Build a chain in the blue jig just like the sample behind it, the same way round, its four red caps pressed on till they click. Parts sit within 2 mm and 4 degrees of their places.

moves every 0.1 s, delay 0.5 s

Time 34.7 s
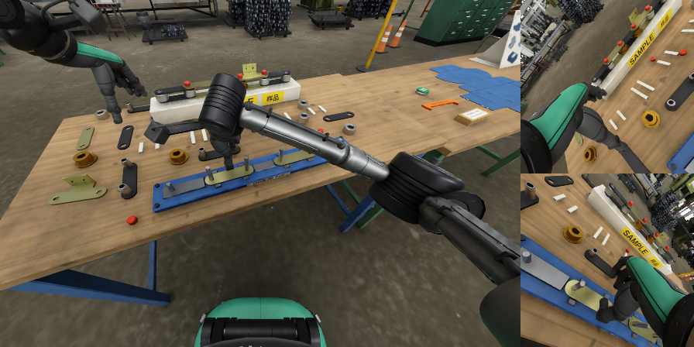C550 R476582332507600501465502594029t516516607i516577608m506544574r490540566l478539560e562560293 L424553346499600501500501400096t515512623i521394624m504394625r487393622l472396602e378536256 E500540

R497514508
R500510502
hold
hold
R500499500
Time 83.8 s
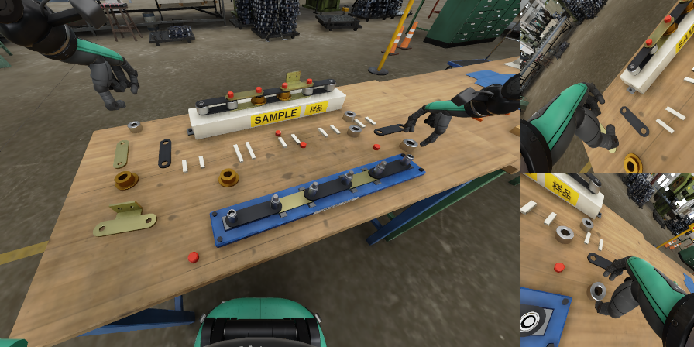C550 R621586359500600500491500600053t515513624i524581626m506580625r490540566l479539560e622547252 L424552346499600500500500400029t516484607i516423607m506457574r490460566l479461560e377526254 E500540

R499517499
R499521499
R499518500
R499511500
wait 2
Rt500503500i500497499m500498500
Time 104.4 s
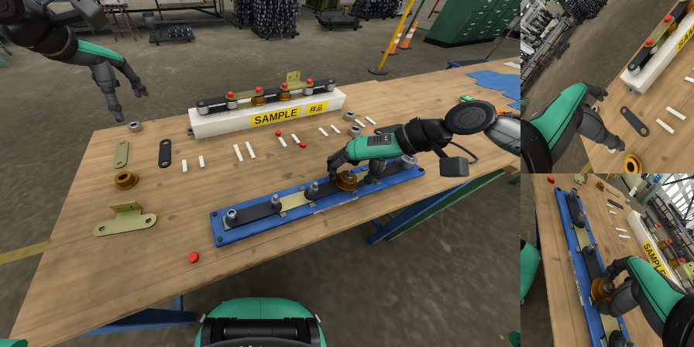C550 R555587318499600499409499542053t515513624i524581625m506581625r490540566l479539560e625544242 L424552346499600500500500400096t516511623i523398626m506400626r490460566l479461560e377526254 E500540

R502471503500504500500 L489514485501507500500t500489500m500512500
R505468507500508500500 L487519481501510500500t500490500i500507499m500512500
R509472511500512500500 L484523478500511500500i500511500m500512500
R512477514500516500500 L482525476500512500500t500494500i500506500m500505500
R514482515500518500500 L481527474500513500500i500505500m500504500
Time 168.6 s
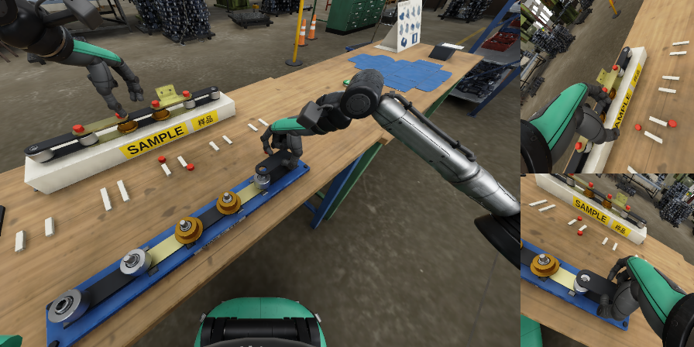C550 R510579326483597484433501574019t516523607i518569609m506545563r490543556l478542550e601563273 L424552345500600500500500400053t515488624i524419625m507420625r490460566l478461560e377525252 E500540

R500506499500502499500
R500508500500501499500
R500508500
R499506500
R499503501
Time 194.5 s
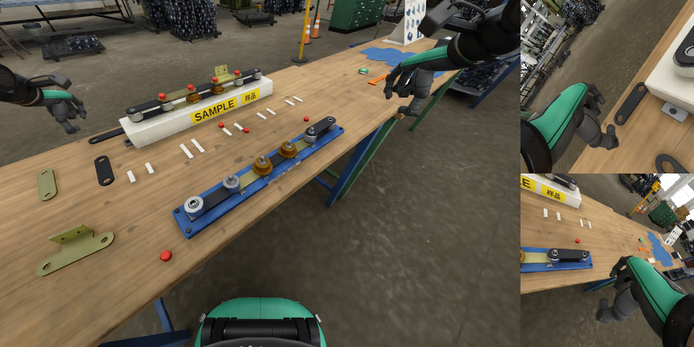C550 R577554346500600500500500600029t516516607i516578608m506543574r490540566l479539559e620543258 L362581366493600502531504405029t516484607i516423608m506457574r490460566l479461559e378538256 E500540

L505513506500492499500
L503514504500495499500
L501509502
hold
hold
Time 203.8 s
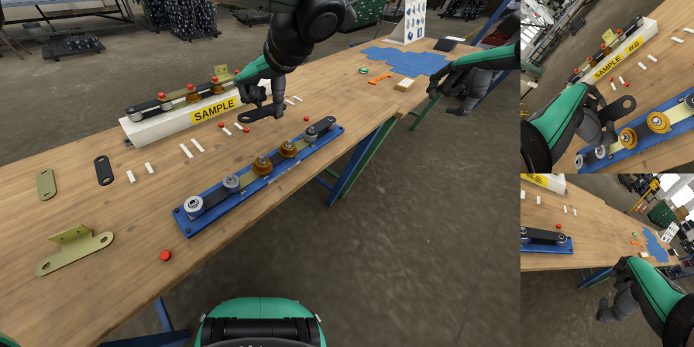C550 R603554345501600500500500600029t516516607i516578608m506543574r490540566l479539559e625538246 L503557340499600501564501423019t517477607i517431609m506455563r490457556l478458551e439497289 E500540

L500513499
L500506500
hold
hold
hold
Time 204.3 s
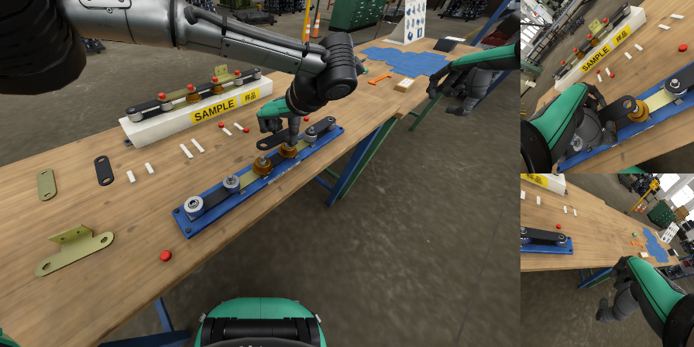C550 R603554345500600500500500600029t516516607i516578608m506543574r490540566l479539559e625538245 L511574338499600501564501423019t517477607i517431609m506455563r490457556l478458551e448504293 E500540

hold
L499500500501500499500
L499502500502500498500
L499503500502500498500
L499503499501499498500
L499502500501499498500
L499502500502500498500
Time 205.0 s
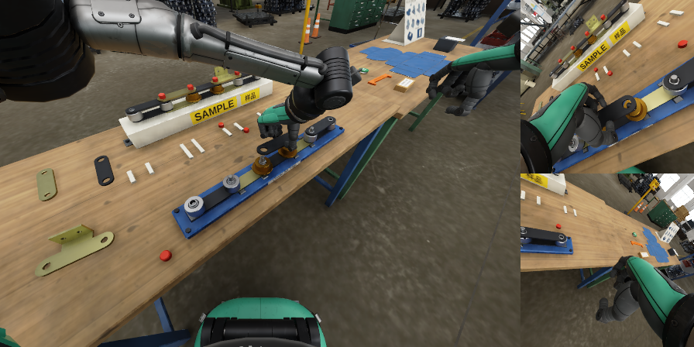C550 R603554345500600500500500600029t516516607i516578608m506543574r490540566l479539559e625538245 L511576338499600501564501423019t517477607i517431609m506455563r490457556l478458551e449506293 E500540

L499503500502500498500
L499504500502500498500
L499506500501500498500
L499508500501500498500
L499508500
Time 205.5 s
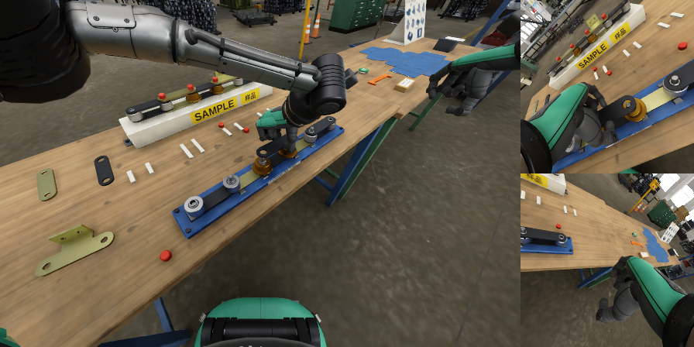C550 R603554345500600500500500600029t516516607i516578608m506543574r490540566l479539559e625538245 L511578339503600504565501424019t517477607i517431609m506455563r490457556l478458551e447507294 E500540

L499508500
L499506500
L499504501
L500501501
L501500500
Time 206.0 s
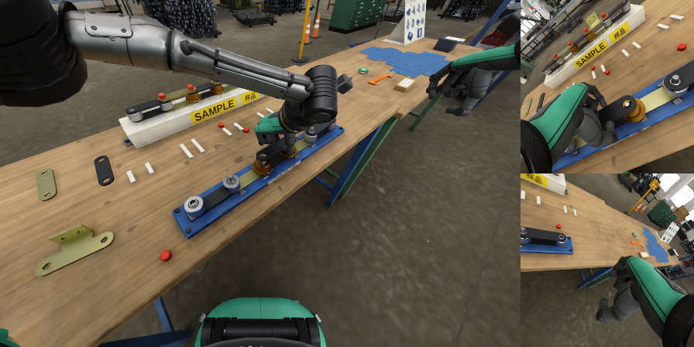C550 R603554345500600500500500600029t516516607i516578608m506543574r490540566l479539559e625538245 L510581339506600506564501424019t517477607i517431609m506455563r490457556l478458551e445508294 E500540

Le503497500
L501500498
hold
L500500498
hold
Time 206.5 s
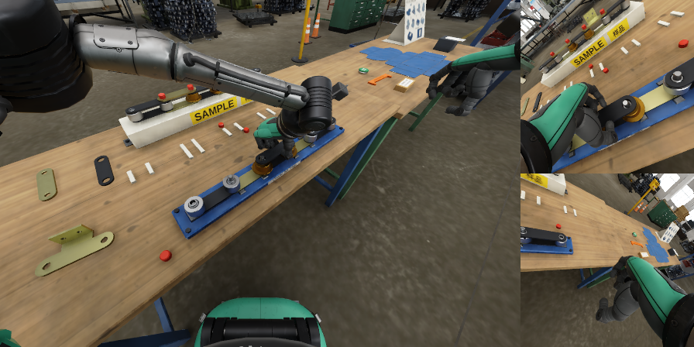C550 R603554345500600500500500600029t516516607i516578608m506543574r490540566l479539559e625538245 L510584339506600507565501424019t517477607i517431609m506455563r490457556l478458551e445510295 E500540

L500500499
L499500500
hold
L499500501
hold
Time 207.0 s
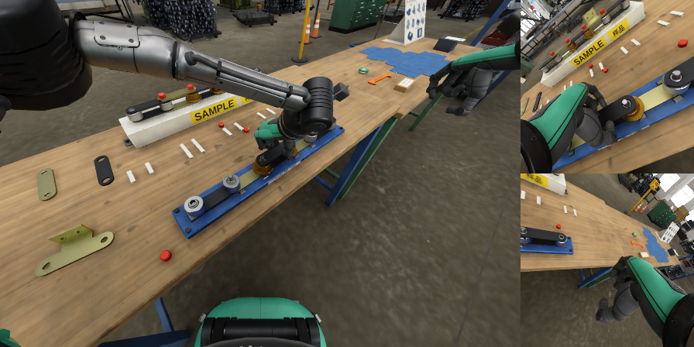C550 R603554345500600500500500600029t516516607i516578608m506543574r490540566l479539559e625538245 L510584339507600507565501424019t517477607i517431609m506455563r490457556l478458551e446509294 E500540

L500501500
L501501499
Li503515492
hold
hold
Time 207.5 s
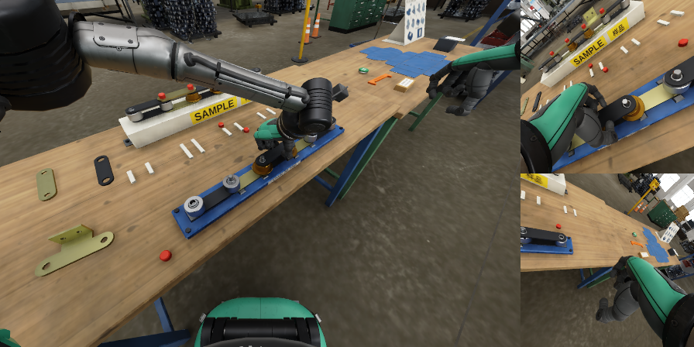C550 R603554345500600500500500600029t516516607i516578608m506543574r490540566l479539559e625538245 L510585339507600507565501424019t517477607i517431609m506455563r490457556l478458551e445509295 E500540

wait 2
L500500500t500494498i501508497
Lt500501500i500501500
Li500499500
Lt500502500i500498500
Lt500503500i500497500
Lt500503500i500496500
Lt499506500i499492499m500501504r500502503l500502502
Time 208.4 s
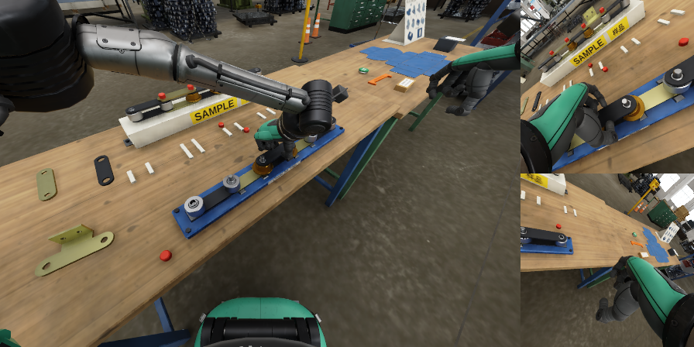C550 R603554345500600500500500600029t516516607i516578608m506543574r490540566l479539559e625538245 L510585339507600507565501424019t517477607i518431609m506455563r490457556l478458551e446509295 E500540

Lt499504500i499494499m500501506r500501503l500501503
Lm500500506r500502506l501502505
Lm500500506l500501503
Lm500500505
Lm500501504r500500502l500500502
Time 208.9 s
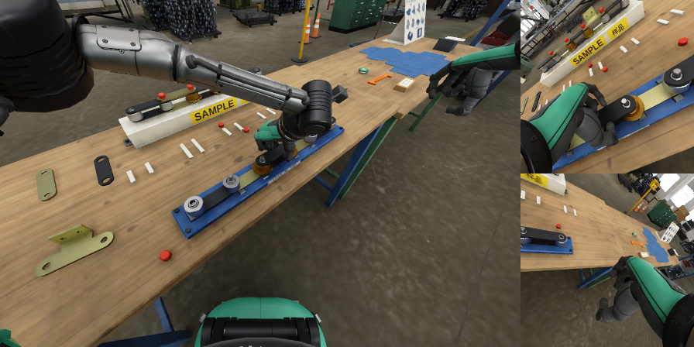C550 R603554345500600500500500600029t516516607i516578608m506543574r490540566l479539559e625538245 L510586339507600507564501424023t517480607i518428609m506455563r490457556l478458551e446509295 E500540

Lm500500503r500500502
Lr500500502
Lr500500502l500500502
L500495500
L499487499
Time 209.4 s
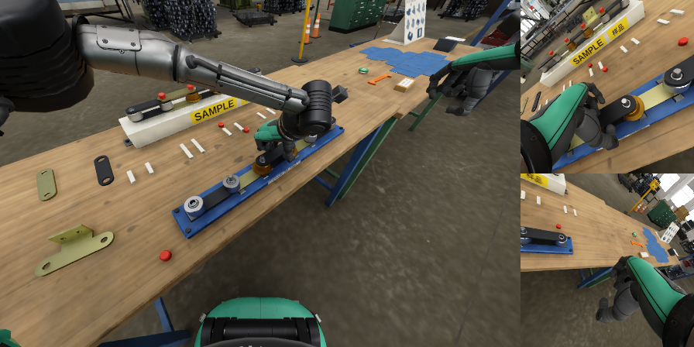C550 R603554345500600500500500600029t516516607i516578608m506543574r490540566l479539559e625538246 L510586339507600507564501424030t516484607i517422608m506456572r490459562l478460556e446509295 E500540

L493480499500503500500r500501501l501501501
L482479499500507501500
L469484499501511501500e464484491
L459493498501515501500
L451499498500518501500
L448502498500519501500
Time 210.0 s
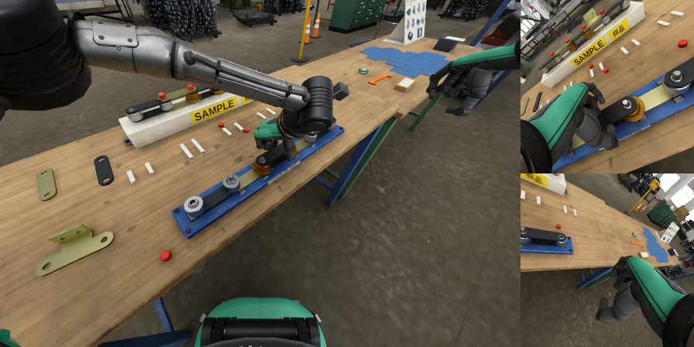C550 R603554345500600500500500600029t516516607i516578608m506543574r490540566l479539559e625538245 L510583339506600507565501424030t516484607i517422608m506456574r490459565l478460559e445508294 E500540

L446502498500519502500e439502473
L446502497500519502500e441505467
L447502497501520501500e442510461
L447503497501520501500
L446502497500519502500
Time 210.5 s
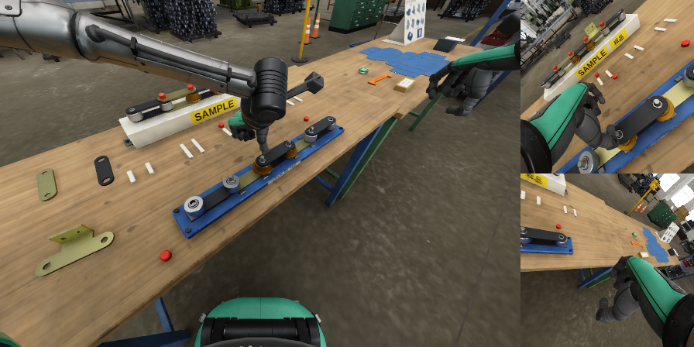C550 R603554345500600500500500600029t516516607i516578608m506543574r490540566l479539559e625538246 L490577338506600505543502410030t516484607i517422608m506456574r490460566l479461560e417504287 E500540

L445502497500519502500e455535452
L445503497500519502500e461540450
L444504497500519502500
L445503497500519502500
L446502497500520502500
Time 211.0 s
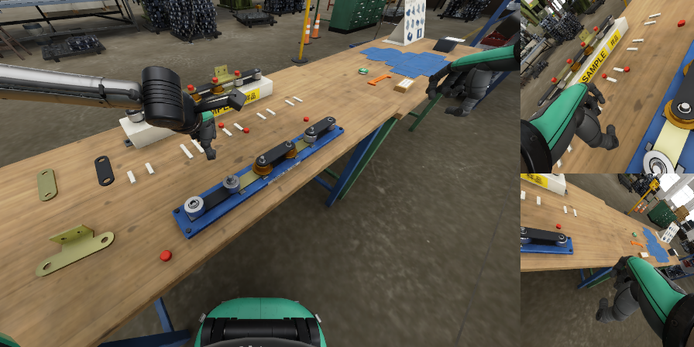C550 R603554345500600500500500600029t516516607i516578608m506543574r490540566l479539559e625538246 L466579336506600503511503401030t516484607i517422608m506456574r490460566l479461560e392508271 E500540

L446503497500520502500
L446503497500520502500
L447503497500520502500
L447503497500520502500
L448503496500520502500
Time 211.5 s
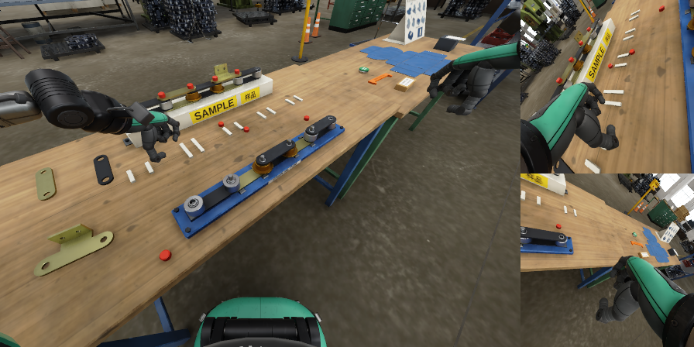C550 R603553344500600500500500600029t516516607i516578608m506543574r490540566l479539559e625538245 L438580334505600501476502403030t516484607i517422608m506456574r490460566l479461560e374524245 E500540

L449502496500519502500
L454505497500518502500
L461509498500515502500
L472514499500511501500
L484516499500506501500
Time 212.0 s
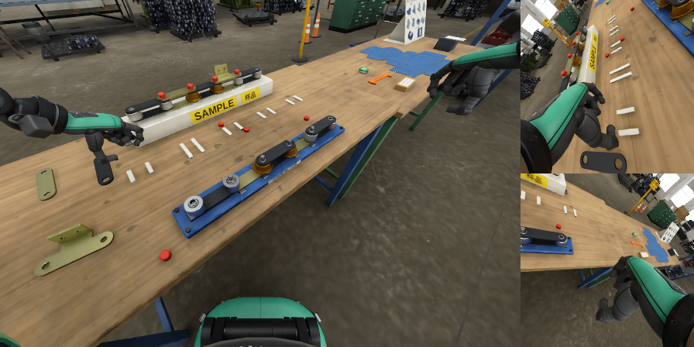C550 R603553344500600500500500600029t516516607i516578608m506543574r490540566l479539559e625538245 L410581333503600500443501418030t516484607i517422608m506456574r490460566l479461560e372532233 E500540

L493513499500503501500
L498506500
hold
hold
hold
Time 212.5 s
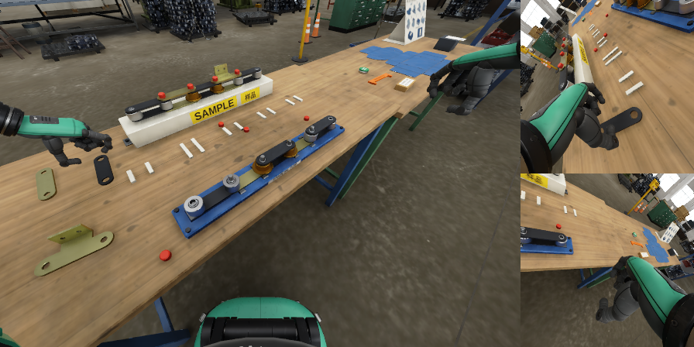C550 R603553344500600500500500600029t516516607i516578608m506543574r490540566l479539559e625538245 L388585331501600500422501437030t516484607i517422608m506456574r490460566l479461560e372531236 E500540

hold
L501505500499500500500
L501512500
L501517500499500501500
L501518500
L500516500
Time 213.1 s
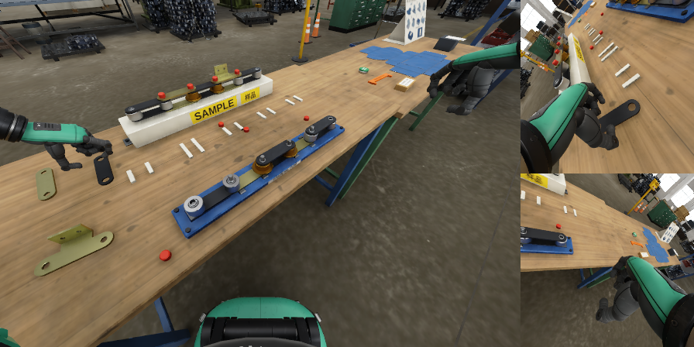C550 R603553344500600500500500600029t516516607i516578608m506543574r490540566l479539559e625538245 L386589331501600500421500439030t516484607i517422608m506456574r490460566l479461560e372531237 E500540

L500512500
L500506500
L500502500
Li499500500
Lt500498499i499503500
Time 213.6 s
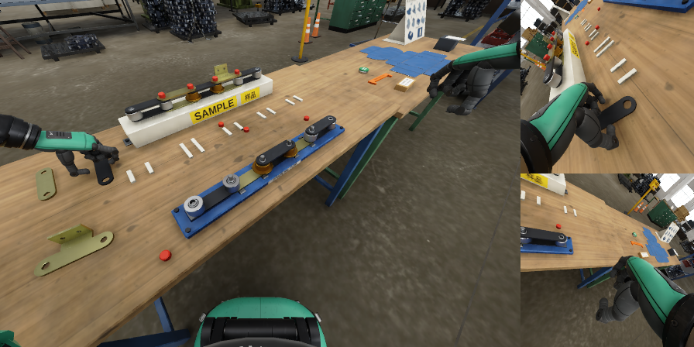C550 R603553344500600500500500600029t516516607i516578608m506543574r490540566l479539559e625538245 L386596331500600498421499439030t516484607i517422608m506456574r490460566l479461560e372531239 E500540

Lt500496499i500505500
Lt501495499
Lt501495500i501505500
Li501505500
Li500505500
Lt500498500i499500500
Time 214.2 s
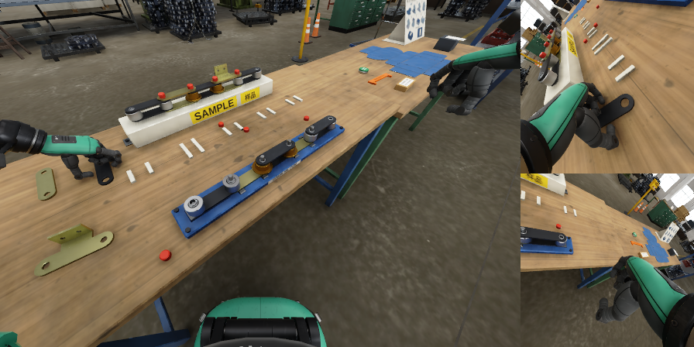C550 R603553344500600500500500600029t516516607i516578608m506543574r490540566l479539559e625538246 L386598332500600498421499439028t516483607i516424608m506456574r490460566l479461560e372532239 E500540

Lt499501499i500502499
Lt500499499i501504499m500500498r500499498l500500498
Lt500498499i501506499m500500497r500500497
Lm500500497l500500498
Lt500496500m500500497r500500498l500499498
Lt500496499i500506498r500499498
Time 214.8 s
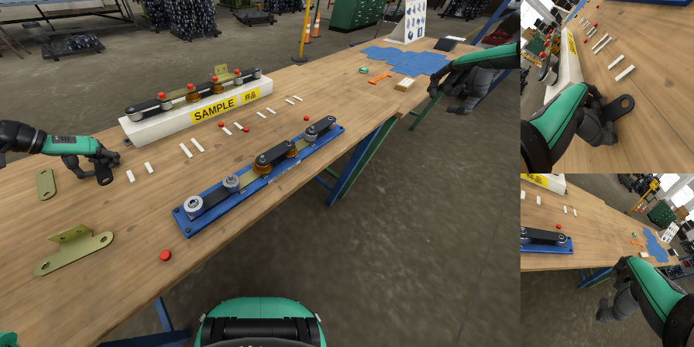C550 R603553344500600500500500600029t516516607i516578608m506543574r490540566l479539559e625538246 L386598331500600498421499439020t517478606i517430608m506456574r490460566l479461560e372532239 E500540

Lt501495499i501506498m500500498r500499498l500499498
Li501507497m500500498r500499498
L500500500t500494498i501508497m500500498r500499498l501500498
L500496500
L500491500t501493497i502509496m500500498r500500498l500499498
L500484500t501491497i502511496m500500498r500500498
